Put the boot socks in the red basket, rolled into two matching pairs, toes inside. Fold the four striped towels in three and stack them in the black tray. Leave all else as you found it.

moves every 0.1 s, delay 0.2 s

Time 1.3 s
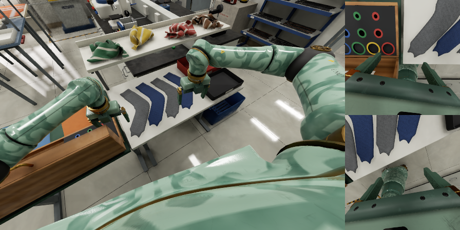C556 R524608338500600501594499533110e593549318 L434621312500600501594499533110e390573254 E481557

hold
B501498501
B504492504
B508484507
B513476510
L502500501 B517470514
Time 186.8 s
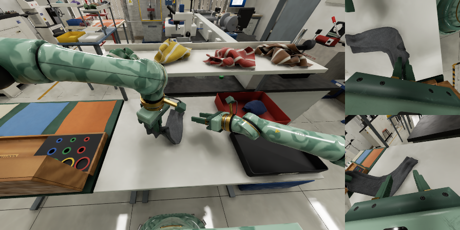C547 R529605336431543558572531562055e625567263 L487594310500600500448500415006e418523294 E497548

R491496490478508519500
R491496489476509521500e500500499
R491495489474509522500e501499500
R491495488472509523500e501499500
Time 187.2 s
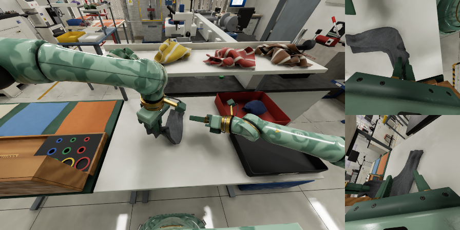C547 R526603332426541553564566539055e625567263 L487594310500600500448500415006e418523294 E497548

R490494488469510524500e500500500
R490492488467510525500e500500499
R490492487464510526500e500501499
R491492487462510527500e500501499
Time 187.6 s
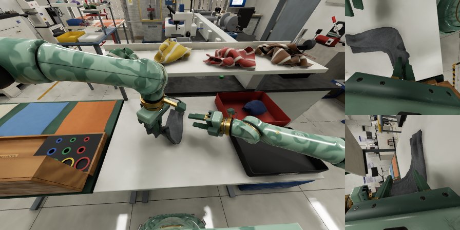C547 R522601327420535548539592496055e625567263 L487593310500600500448500415006e418523294 E497548

R491491488461510527500e501500499
R491490488459510527500e500500499
R492490488458509527500e500500499
R492489488456509527500e500500500
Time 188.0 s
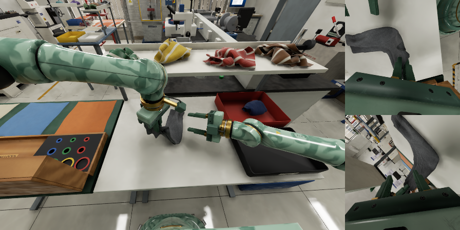C547 R518598323414528543498582443055e626568262 L487593310500600500448500415006e418523294 E497548

R493489490456509527500e501500500
R494489491455508527500e500501499
R494489490454507528500
R495488492453506527500
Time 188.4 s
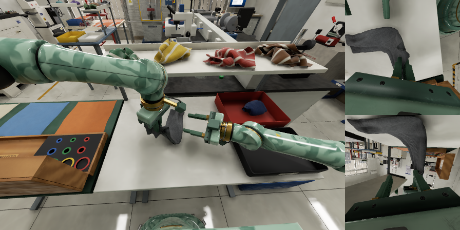C547 R515593318410518540462515409055e626568262 L487594310500600500448500415006e418523294 E497548

R496488493453505527500e501498501
R497488494454505526500e501500499
R498489494455504526500e500502498
R498489495455503525500e500500499
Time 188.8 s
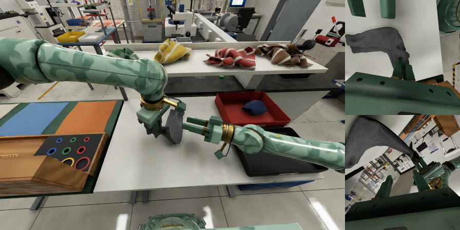C547 R513588315408508539464441428055e626568261 L487593310500600500448500415006e418523294 E497548

R499490496456502525500e500500499
R499490497457502524500
R500491497459501523500
R500492498460501523500
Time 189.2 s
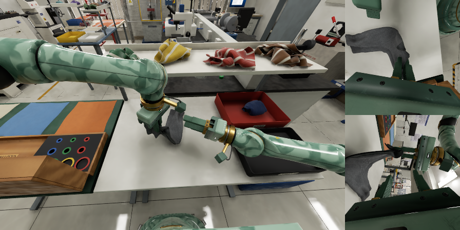C547 R512585313409500540489404475055e626568261 L487594310500600500448500415006e418523294 E497548

R501493499462501522500
R501493499464500521500e500500500
R502493499466500521500e501498501
R502494500469500519500e500499500
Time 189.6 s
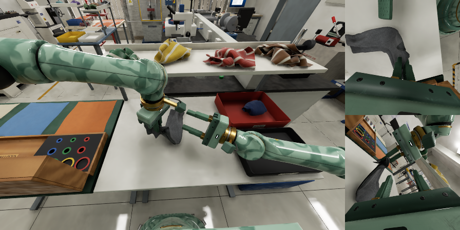C547 R513581313410494544521407531055e626569260 L487594310500600500448500415006e418523294 E497548

R502495500471499518500e500501499
R502496500473499517500e500501499
R502497500476499515500
R501497501479499514500
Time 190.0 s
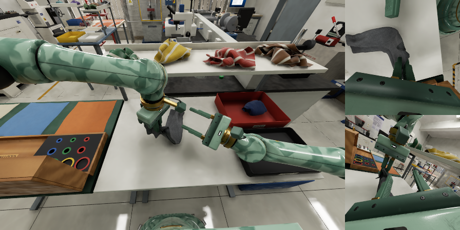C547 R513579313412489547543440567055e626568260 L487593310500600500448500415006e418523294 E497548

R501497500481499512500e500499501
R501498500484500510500
R502498500487500508500
R501498500490499507500
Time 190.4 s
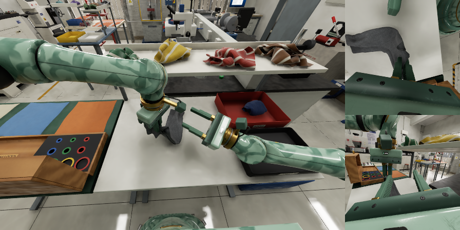C547 R514578313414487550551472581055e626569260 L487593310500600500448500415006e418523294 E497548

R501498500493499505500
R500499500495500503500
Re500498502
hold
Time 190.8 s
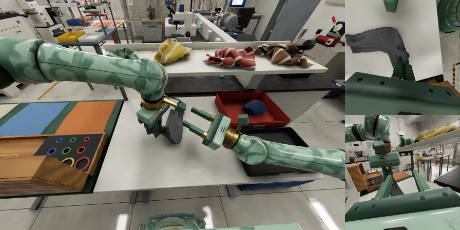C547 R514577313415486551553488584055e626569259 L487593310500600500448500415006e418523294 E497548

hold
hold
hold
Re499508494
Re498516488
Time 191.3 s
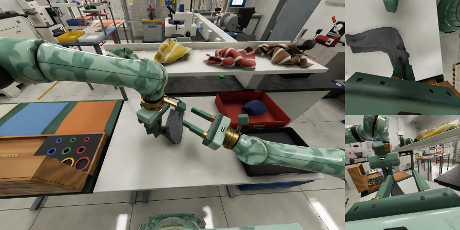C547 R514577313415486552553490584055e626568260 L487593310500600500448500415006e418523294 E497548

R500500499500500501500e497519485
Re496519485
R500499500e495520485
Re494522483
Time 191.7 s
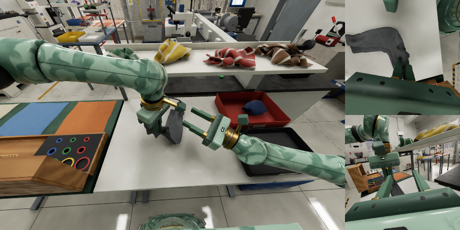C547 R514578313415486551553490584055e625576254 L487594310500600500448500415006e418523294 E497548

Re493523482
R501499499e491523482
Re490521483
hold
